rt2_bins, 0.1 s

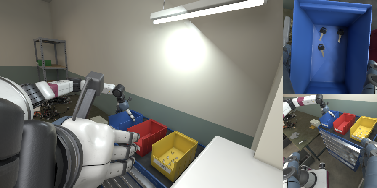R 464 -76 393, -4 87 -49, 99 -3 -13, 126, tips 0 -75 145, 23 74 147, 0 74 147, -23 74 147. L 444 626 117, 23 26 -94, 74 -67 0, 126, tips 0 86 139, 23 -83 141, 0 -85 140, -23 -88 138. Camera 544 -293 553, 0 97 -26, 100 1 7

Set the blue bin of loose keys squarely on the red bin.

0 128 128 128 128 128 128 0 128 128 128 128 128 128 128 128 128 128 128 128 128 128 128 128 128 128 0 128 118 132 128 133 130 128 133 130 128 132 130
